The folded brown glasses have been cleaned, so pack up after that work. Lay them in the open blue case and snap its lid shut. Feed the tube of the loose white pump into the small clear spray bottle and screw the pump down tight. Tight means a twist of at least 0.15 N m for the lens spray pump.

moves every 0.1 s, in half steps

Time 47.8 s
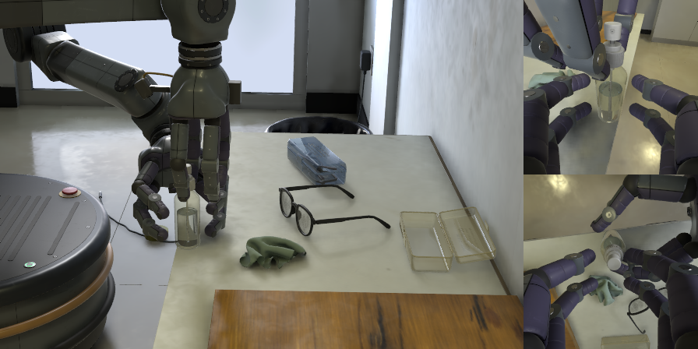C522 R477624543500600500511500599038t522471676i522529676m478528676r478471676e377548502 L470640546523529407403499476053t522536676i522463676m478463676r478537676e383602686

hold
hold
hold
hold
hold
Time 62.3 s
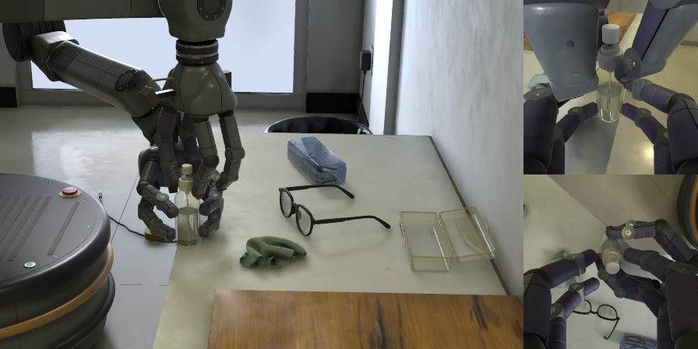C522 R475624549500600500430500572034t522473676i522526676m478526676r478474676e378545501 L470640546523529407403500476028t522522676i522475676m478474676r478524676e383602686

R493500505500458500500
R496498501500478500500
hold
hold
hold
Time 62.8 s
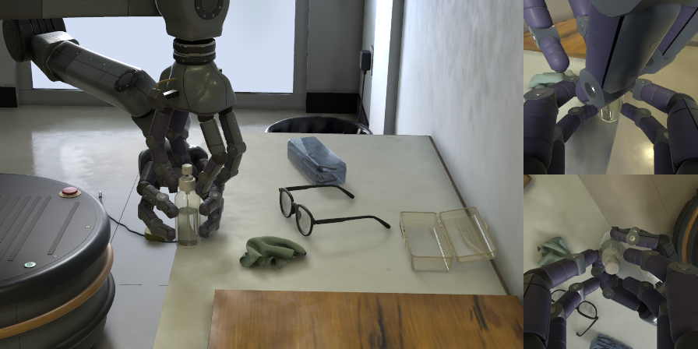C522 R474624549500600500417500556034t522473676i522526676m478526676r478474676e378544501 L470640546523529407403500476028t522522676i522475676m478474676r478524676e383602686

hold
hold
hold
hold
hold
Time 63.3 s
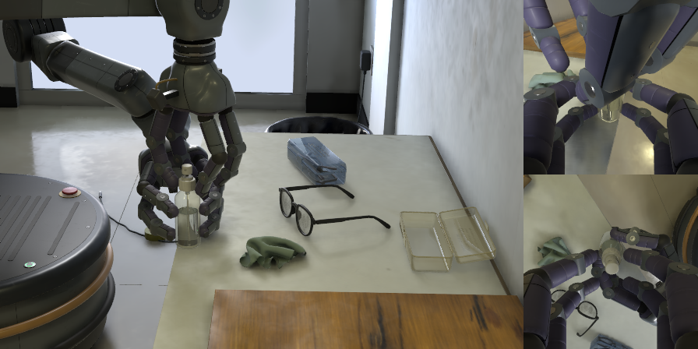C522 R474624549500600500417500556034t522473676i522526676m478526676r478474676e378544501 L470640546523529407403500476028t522522676i522475676m478474676r478524676e383602686

hold
hold
hold
hold
hold
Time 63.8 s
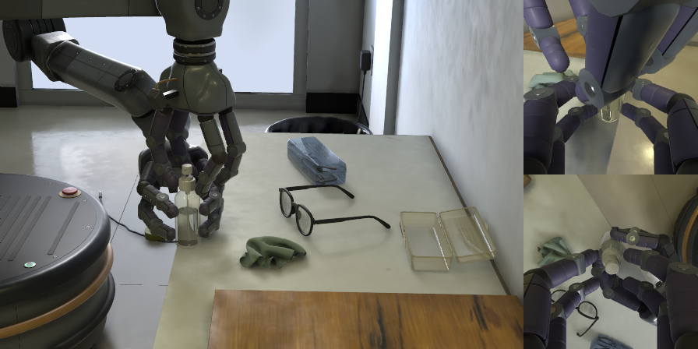C522 R474624549500600500417500556034t522473676i522526676m478526676r478474676e378544501 L470640546523529407403500476028t522522676i522475676m478474676r478524676e383602686

hold
hold
hold
hold
hold
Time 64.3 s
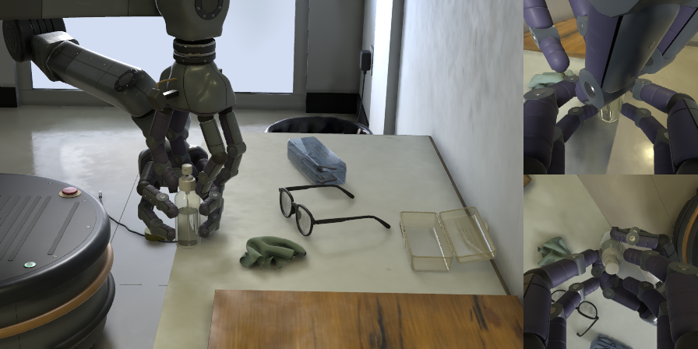C522 R474624549500600500417500556034t522473676i522526676m478526676r478474676e378544501 L470640546523529407403500476028t522522676i522475676m478474676r478524676e383602686

hold
hold
hold
hold
hold
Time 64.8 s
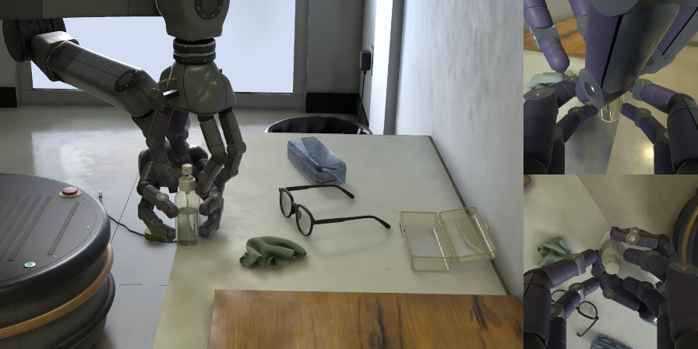C522 R474624549500600500417500556034t522473676i522526676m478526676r478474676e378544501 L470640546523529407403500476028t522522676i522475676m478474676r478524676e383602686

hold
hold
hold
hold
hold
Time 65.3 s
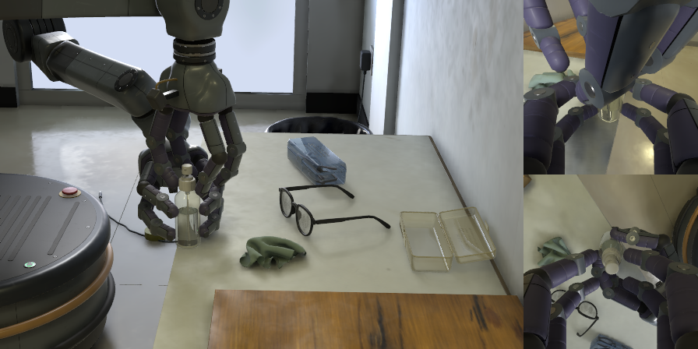C522 R474624549500600500417500556034t522473676i522526676m478526676r478474676e378544501 L470640546523529407403500476028t522522676i522475676m478474676r478524676e383602686

hold
hold
hold
hold
hold
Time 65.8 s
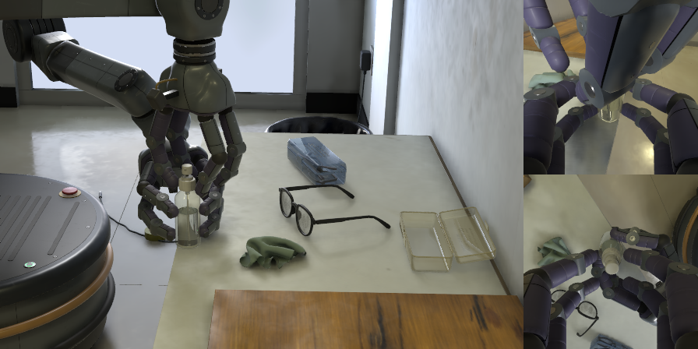C522 R474624549500600500417500556034t522473676i522526676m478526676r478474676e378544501 L470640546523529407403500476028t522522676i522475676m478474676r478524676e383602686

hold
hold
hold
hold
hold
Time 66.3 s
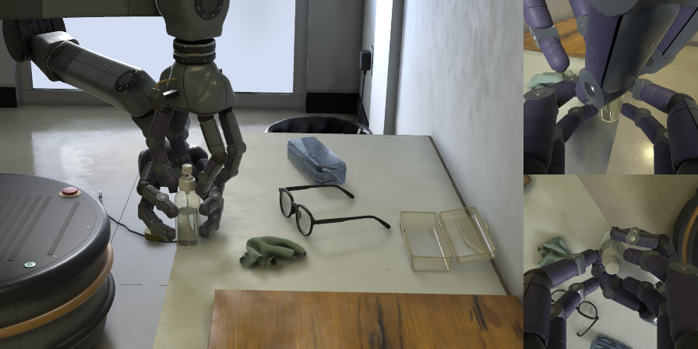C522 R474624549500600500417500556034t522473676i522526676m478526676r478474676e378544501 L470640546523529407403500476028t522522676i522475676m478474676r478524676e383602686

hold
hold
hold
hold
hold
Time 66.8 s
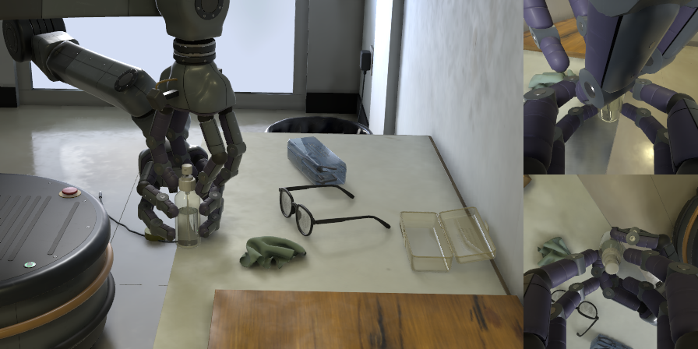C522 R474624549500600500417500556034t522473676i522526676m478526676r478474676e378544501 L470640546523529407403500476028t522522676i522475676m478474676r478524676e383602686

hold
hold
hold
hold
hold
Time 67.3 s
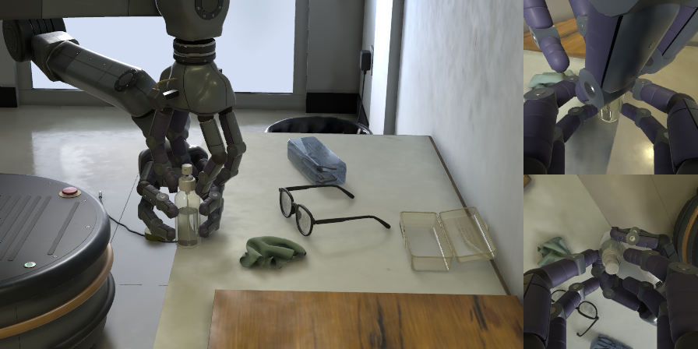C522 R474624549500600500417500556034t522473676i522526676m478526676r478474676e378544501 L470640546523529407403500476028t522522676i522475676m478474676r478524676e383602686

hold
hold
hold
hold
hold
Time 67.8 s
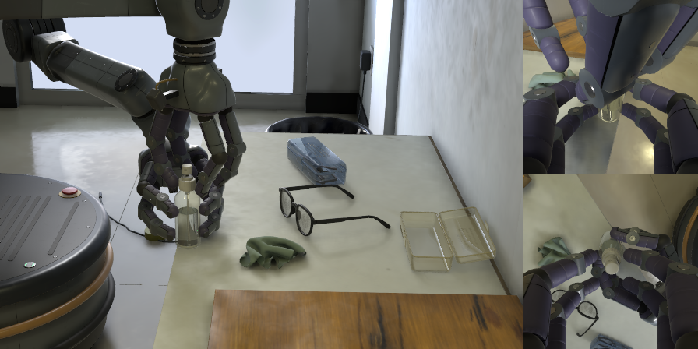C522 R474624549500600500417500556034t522473676i522526676m478526676r478474676e378544501 L470640546523529407403500476028t522522676i522475676m478474676r478524676e383602686

hold
hold
hold
hold
hold
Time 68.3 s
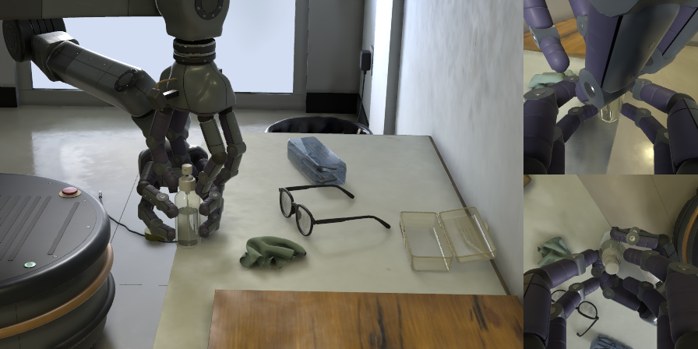C522 R474624549500600500417500556034t522473676i522526676m478526676r478474676e378544501 L470640546523529407403500476028t522522676i522475676m478474676r478524676e383602686

hold
hold
hold
hold
hold
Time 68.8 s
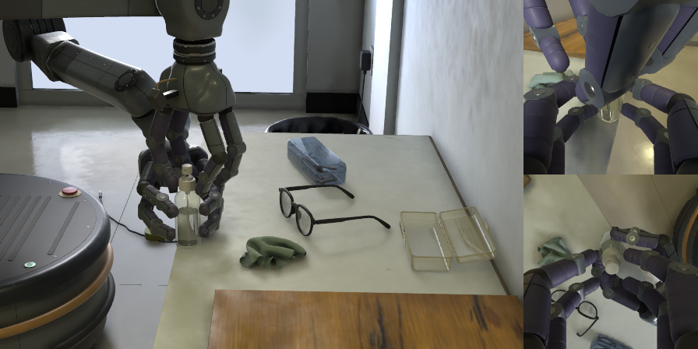C522 R474624549500600500417500556034t522473676i522526676m478526676r478474676e378544501 L470640546523529407403500476028t522522676i522475676m478474676r478524676e383602686

hold
hold
hold
hold
hold
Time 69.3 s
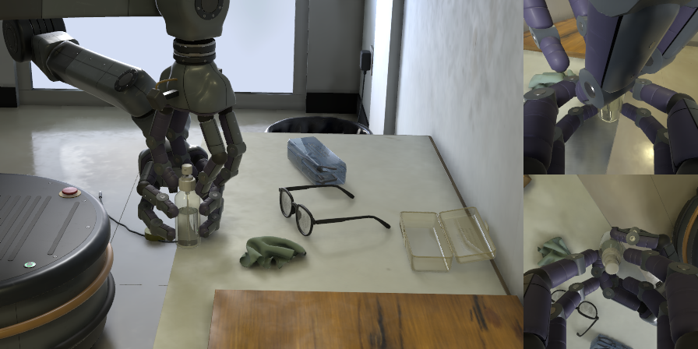C522 R474624549500600500417500556034t522473676i522526676m478526676r478474676e378544501 L470640546523529407403500476028t522522676i522475676m478474676r478524676e383602686

hold
hold
hold
hold
hold
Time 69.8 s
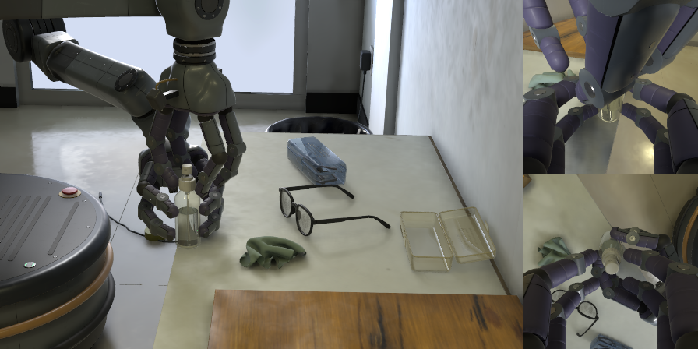C522 R474624549500600500417500556034t522473676i522526676m478526676r478474676e378544501 L470640546523529407403500476028t522522676i522475676m478474676r478524676e383602686

hold
hold
hold
hold
hold
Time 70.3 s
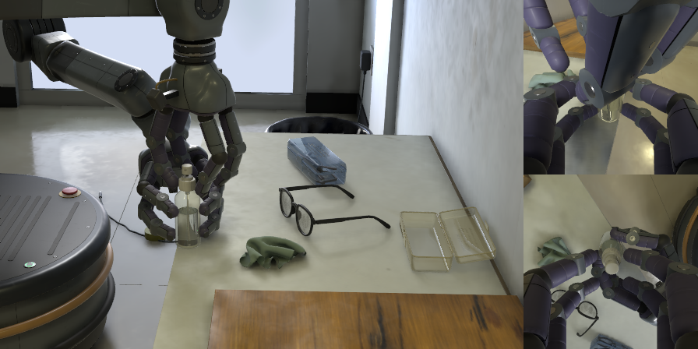C522 R474624549500600500417500556034t522473676i522526676m478526676r478474676e378544501 L470640546523529407403500476028t522522676i522475676m478474676r478524676e383602686

hold
hold
hold
hold
hold
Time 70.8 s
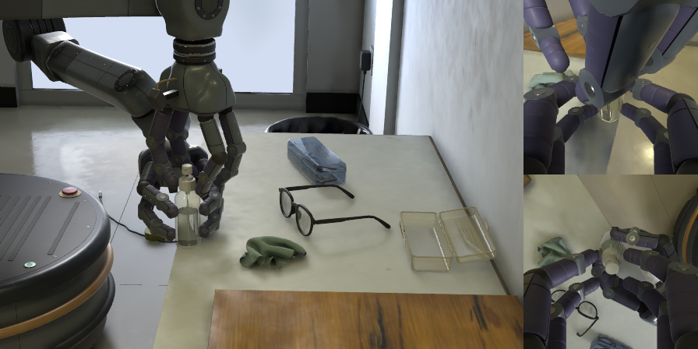C522 R474624549500600500417500556034t522473676i522526676m478526676r478474676e378544501 L470640546523529407403500476028t522522676i522475676m478474676r478524676e383602686

hold
hold
hold
hold
hold
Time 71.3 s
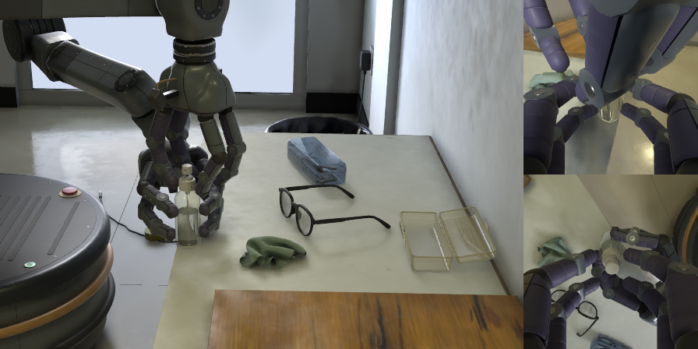C522 R474624549500600500417500556034t522473676i522526676m478526676r478474676e378544501 L470640546523529407403500476028t522522676i522475676m478474676r478524676e383602686

hold
hold
hold
hold
hold
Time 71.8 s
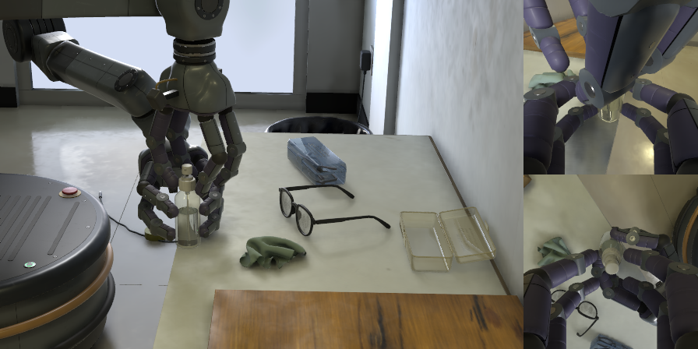C522 R474624549500600500417500556034t522473676i522526676m478526676r478474676e378544501 L470640546523529407403500476028t522522676i522475676m478474676r478524676e383602686

hold
hold
hold
hold
hold
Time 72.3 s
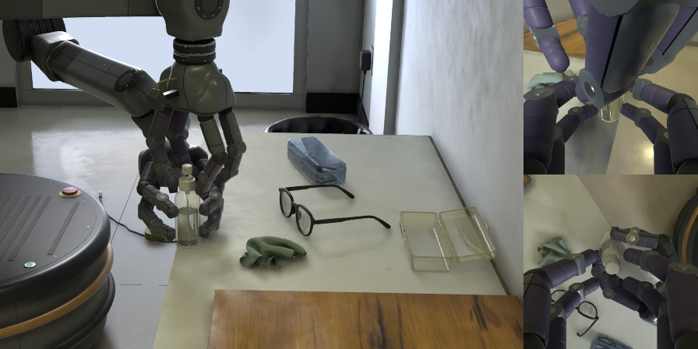C522 R474624549500600500417500556034t522473676i522526676m478526676r478474676e378544501 L470640546523529407403500476028t522522676i522475676m478474676r478524676e383602686

hold
hold
hold
hold
hold
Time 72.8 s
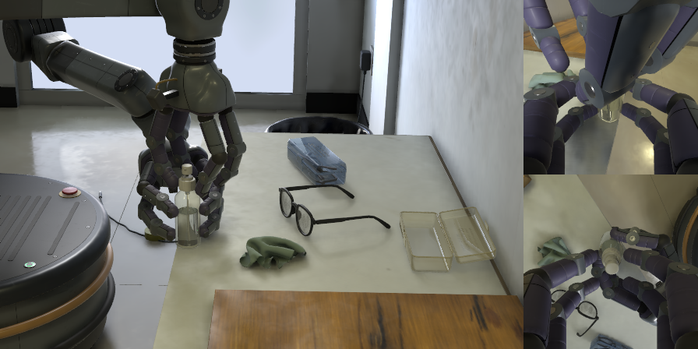C522 R474624549500600500417500556034t522473676i522526676m478526676r478474676e378544501 L470640546523529407403500476028t522522676i522475676m478474676r478524676e383602686

hold
hold
hold
hold
hold
